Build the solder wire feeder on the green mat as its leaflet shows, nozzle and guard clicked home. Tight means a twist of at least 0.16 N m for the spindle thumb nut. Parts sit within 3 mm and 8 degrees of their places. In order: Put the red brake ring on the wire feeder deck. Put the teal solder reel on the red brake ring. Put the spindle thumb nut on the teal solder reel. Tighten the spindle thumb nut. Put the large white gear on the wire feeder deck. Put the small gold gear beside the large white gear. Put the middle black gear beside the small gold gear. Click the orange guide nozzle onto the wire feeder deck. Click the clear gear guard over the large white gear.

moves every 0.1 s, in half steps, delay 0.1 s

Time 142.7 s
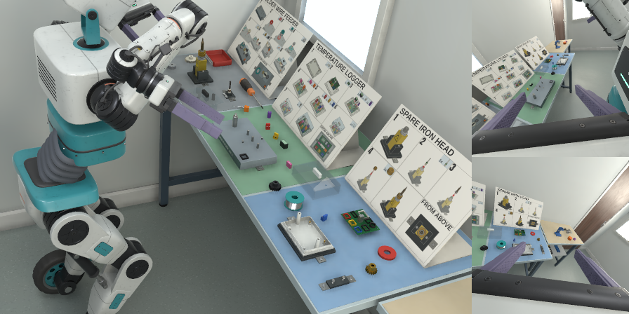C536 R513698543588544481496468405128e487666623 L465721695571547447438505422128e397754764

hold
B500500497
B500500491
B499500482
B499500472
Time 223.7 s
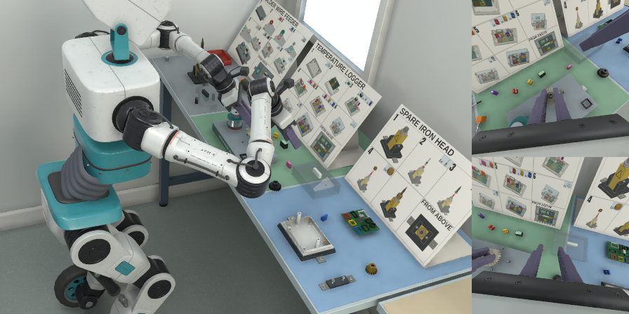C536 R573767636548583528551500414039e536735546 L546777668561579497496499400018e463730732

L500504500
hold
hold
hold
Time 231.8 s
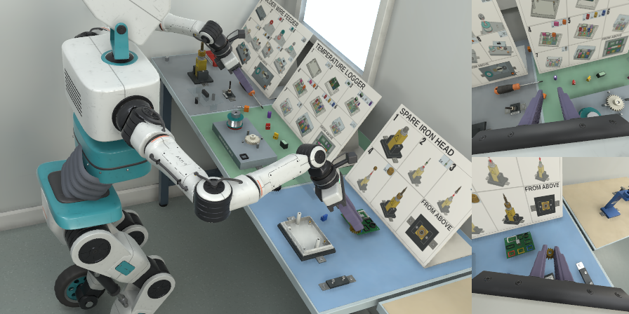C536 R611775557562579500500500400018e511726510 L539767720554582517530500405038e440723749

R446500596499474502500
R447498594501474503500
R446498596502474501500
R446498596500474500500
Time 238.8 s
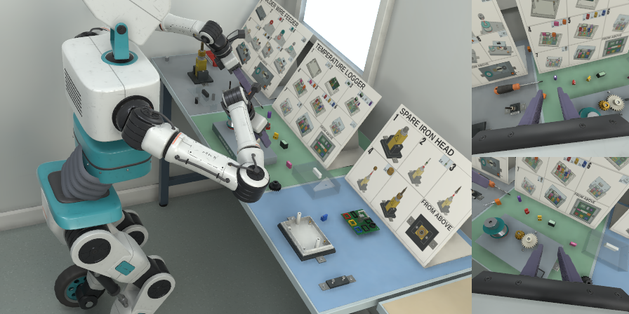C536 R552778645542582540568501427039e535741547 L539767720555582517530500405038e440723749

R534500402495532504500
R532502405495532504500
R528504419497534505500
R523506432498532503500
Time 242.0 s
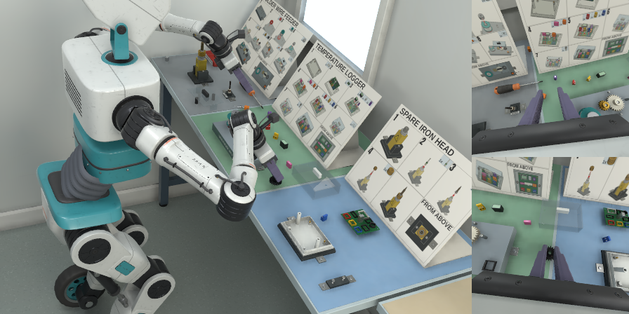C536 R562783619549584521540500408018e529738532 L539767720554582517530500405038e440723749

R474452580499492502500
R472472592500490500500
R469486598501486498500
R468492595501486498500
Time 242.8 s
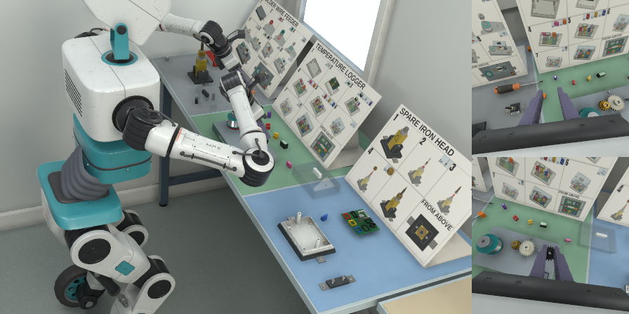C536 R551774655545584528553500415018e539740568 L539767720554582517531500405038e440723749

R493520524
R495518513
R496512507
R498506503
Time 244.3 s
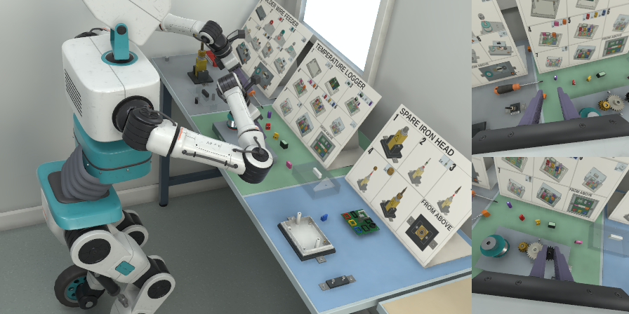C536 R549780660545585529554500416018e539743571 L539767720554582517530500405038e440723749

R500510500
R500512500
R500512500
R500512500
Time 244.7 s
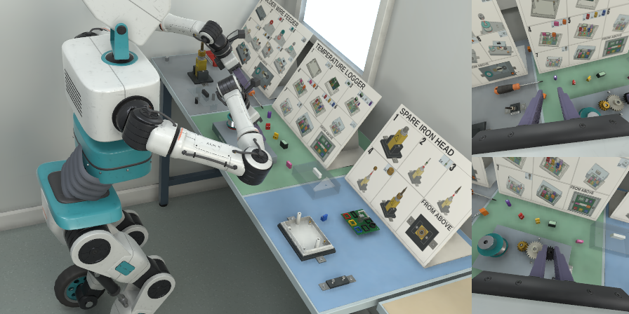C536 R549782660545585529553500415018e538744570 L539767720554582517530500405038e440723749

R500512500
R500510500
R500510500
R500510500
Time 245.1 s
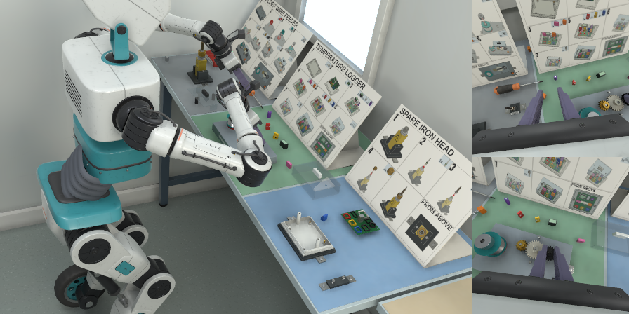C536 R549785660545584529553500416018e538745570 L539767720554582517530500405038e440723749

hold
hold
R500500500500500500510
R500500500500500500509
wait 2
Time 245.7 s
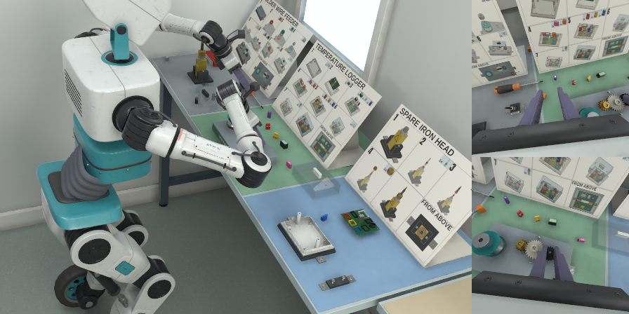C536 R549785660545584529553500416020e538746570 L539767720554582517530500405038e440723749

hold
hold
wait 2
R503484499 L501508505497508512500
R508468493 L503518511495518525500
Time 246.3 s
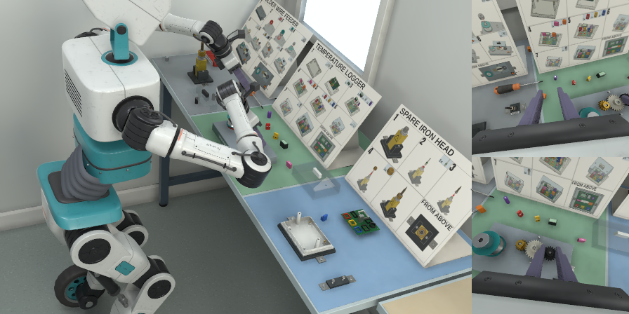C536 R550784660545584529553500415027e538745570 L539768720552584515528500404038e441723749

R523454481 L502526517492528537500
R541444466500500500533 L500534521492536549500
R557446454500506500500 L498534520495540553500
R566452446501514498500 L496532519499538553500
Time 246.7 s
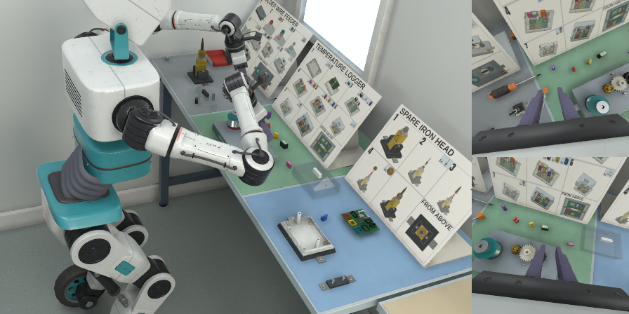C536 R558773653546584528552500415039e539739564 L539774724522597501503500400038e452721742

R570454443502514497500 L500538521502530540500
R572454440502512497500 L503548523504520525500
R572456440501510498500 L502548520502510513500
R571456442501510498500 L503538511502502504500
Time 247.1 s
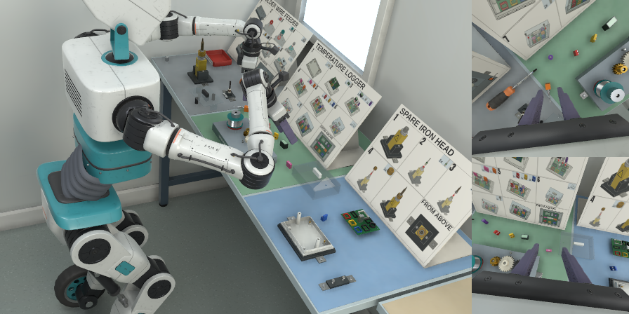C536 R574763640550583524544500410060e538734553 L539784728500600499486499401038e464722732

R571456442501510498500 L501524505
R572456440501512498500 L501510503
R572454440500512496500
R571456442500510496500
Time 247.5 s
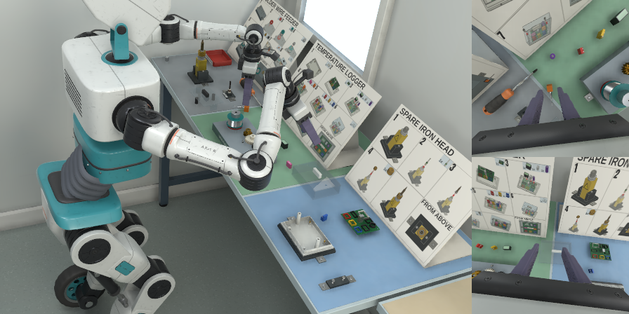C536 R590753627553582521536500407060e537730547 L539787729500600500486500401038e464723731

R567458444501510498500e494474478
R563462447501510498500e496476484
R549470459
R532482472499504497500
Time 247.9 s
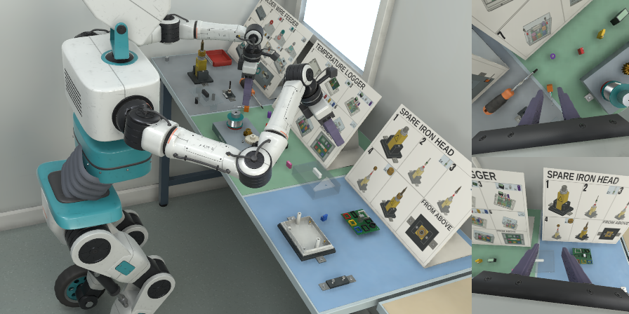C536 R603745615555582518530501405060e536725544 L539787729500600500486500401038e464723732

R515490486
R505496496 L500500500
hold
hold
L503514499500500500497
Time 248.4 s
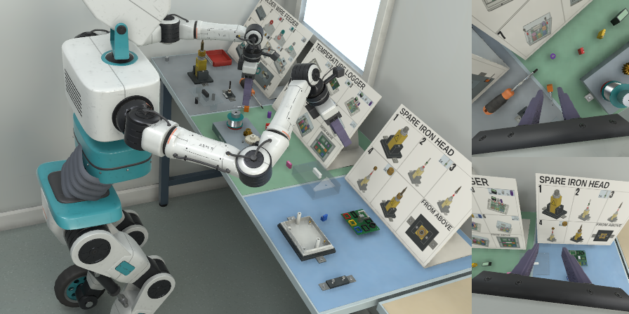C536 R605744614556581517529500404060e536724544 L539787729500600500486500401038e464723732

L505528499500500500490
L504534500
L503530502
L502518501
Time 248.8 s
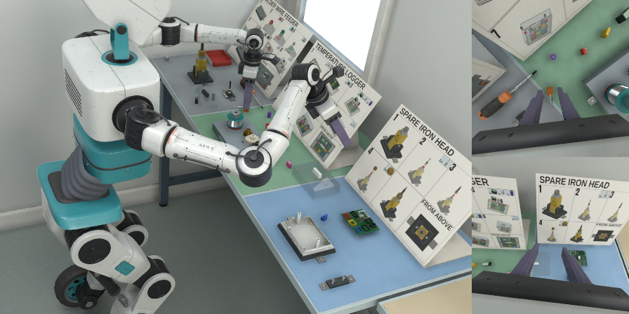C536 R605744614556581517529500404060e536725544 L540793729500600500486500401028e465726730

L501506498
hold
L500500500500500500472
hold
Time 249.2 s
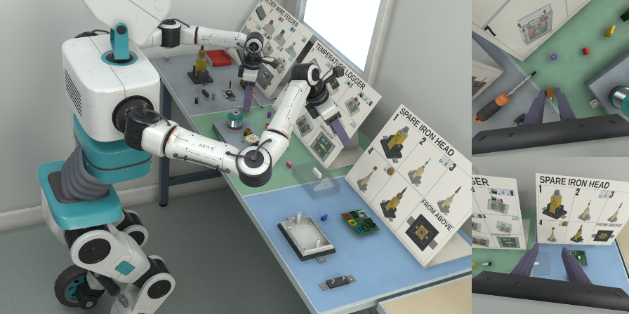C536 R605744614556581517529500404060e536725544 L540794729500600500486500401017e465727730

hold
hold
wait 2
L500482500
L499462497
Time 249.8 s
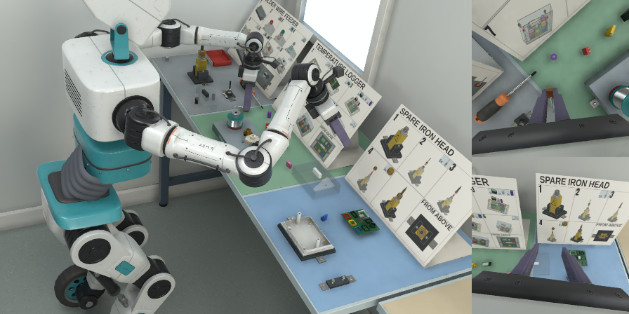C536 R605744614556581517529500404060e536725544 L540793729500600500486500401015e465726730

L500438488
L499424474
L498428448500498500500
L497444426499490502500
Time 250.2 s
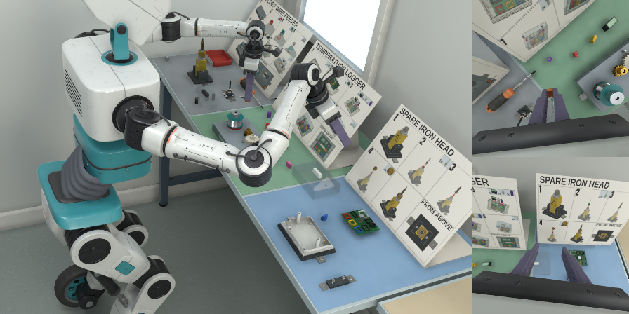C536 R605744614556581517529500404060e536725544 L540778723500600500487501401015e466719730

L498466432499460502500
L497484445500430500500
L496494442498422499500
L496496431498422499500
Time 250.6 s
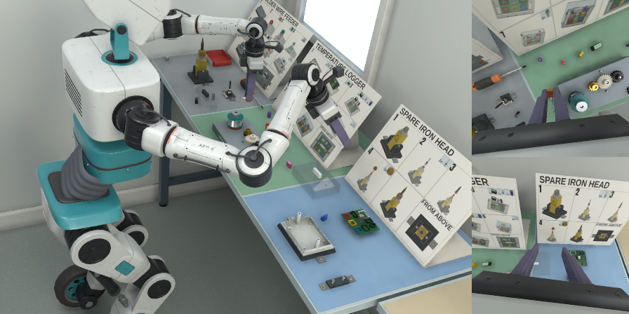C536 R605744614556581517529500404060e536725544 L539773709500600500530500405015e468717728

L497496413499424502500
L497496401499424502500
L498496397500424500500
L496496396500424500500
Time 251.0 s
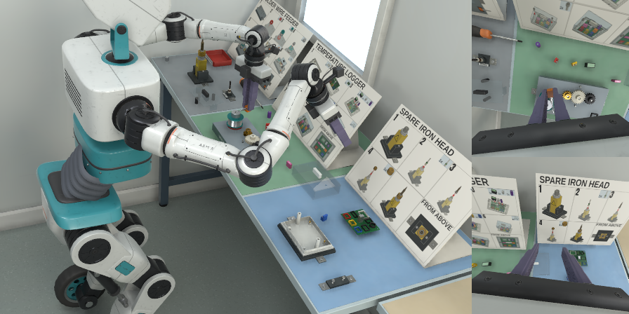C536 R605744614556581517529500404060e536725544 L539772688500600500577500437015e473717721

L497496394498424499500
L496496396498424499500
L497496399500426500500
L497496406500428500500
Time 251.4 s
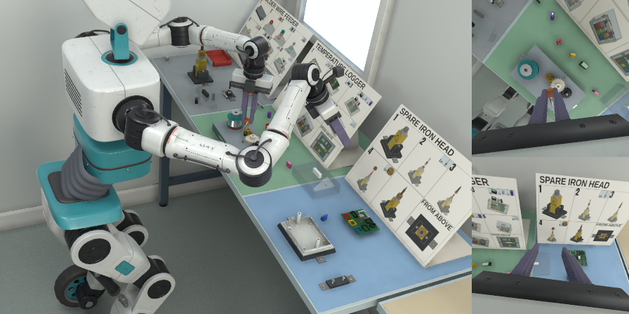C536 R605744614556581517529500404060e536725544 L538771665500600500599500489015e479716709

L496500431498424499500
L498502452498426499500
L498508455497450501500
L499516451499476502500
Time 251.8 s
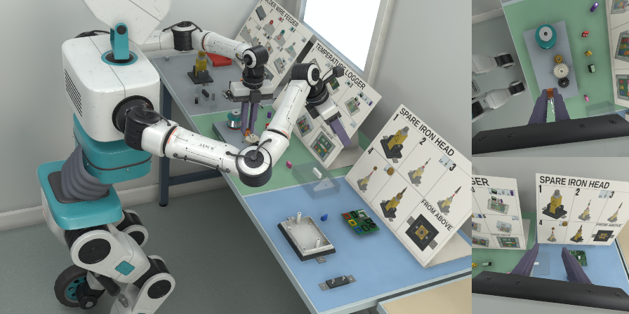C536 R605744614556581517529500404060e536724544 L537772652500600500593500537015e482716701

L499528458500492500500
L499536469
L498538483
L501534491
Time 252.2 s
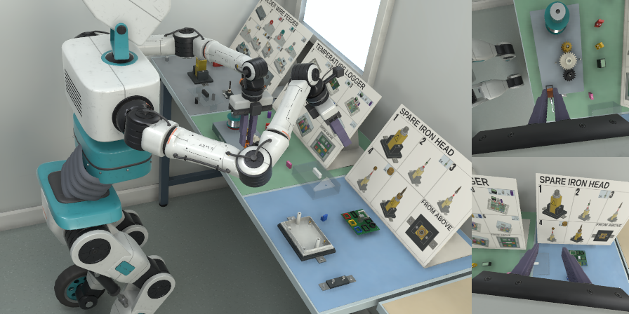C536 R605744614556581517529500404060e536725544 L537779645500600500591500541015e483719697

L501526494
L499518497
hold
L500504500
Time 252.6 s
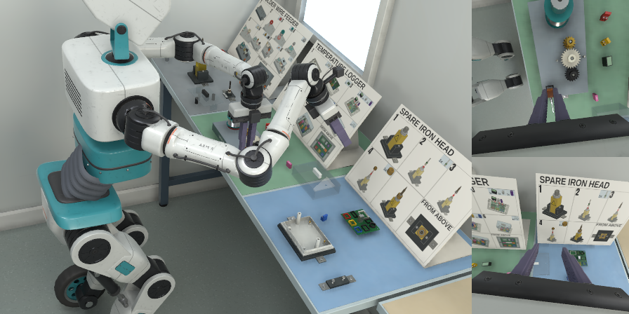C536 R605744614556581517529500404060e536725544 L537783644500600500591500541015e483721696

hold
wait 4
L500502500
L500506500
L500510500
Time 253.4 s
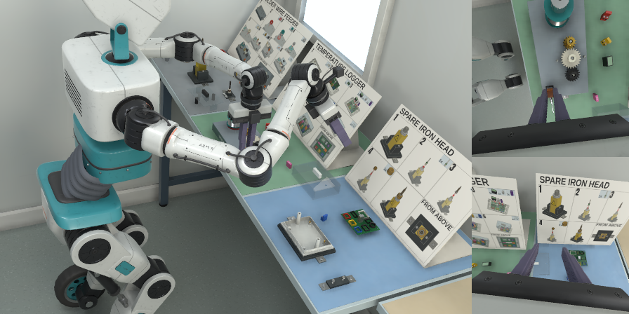C536 R605744614556581517529500404060e536725544 L537784644500600500591500540015e483722696

L500512500
L500512500
L500510500
L500510500
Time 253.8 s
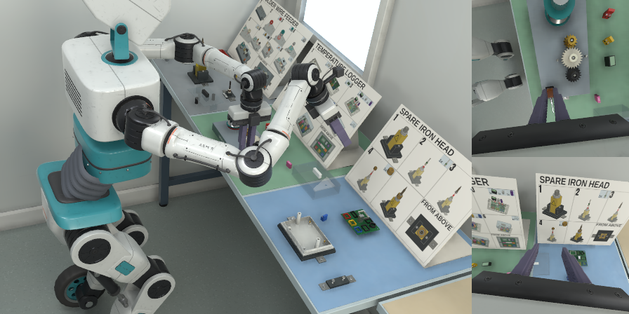C536 R605744614556581517529500404060e536724544 L537786644500600500591500540015e483722696

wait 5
L500508500
L501508498
hold
L498506499
hold
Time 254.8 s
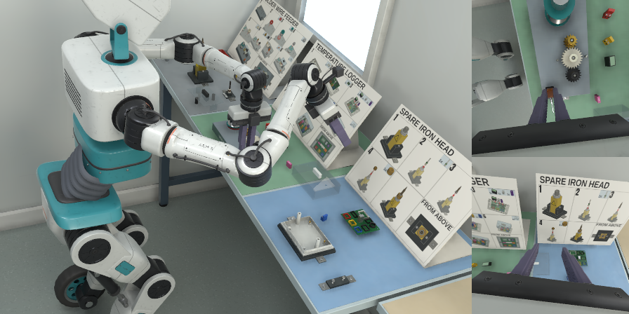C536 R605744614556581517529500404060e536725544 L537786644500600500591500540015e483722696

hold
L499504502
hold
L500506500
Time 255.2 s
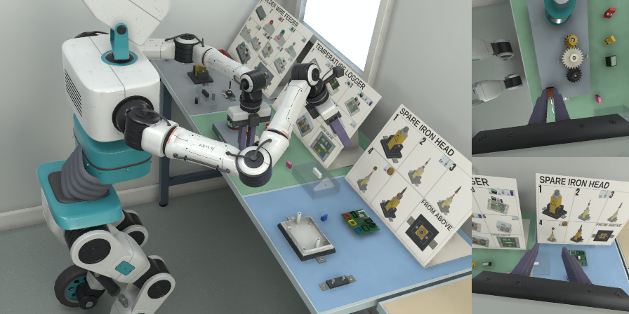C536 R605744614556581517529500404060e536725544 L537786644500600500591500540015e483723697

L500508500503498499500
L500510500
L500514500
L501514503500500500500
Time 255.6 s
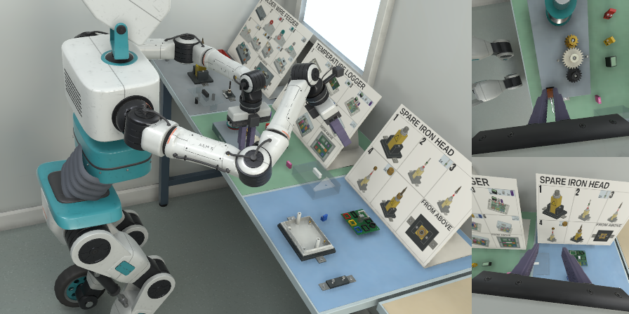C536 R605744614556581517529500404060e536724544 L537787644500600500591500541015e483723696

L501516503
L499520502
L499520502502500501500
L499522502501500503500
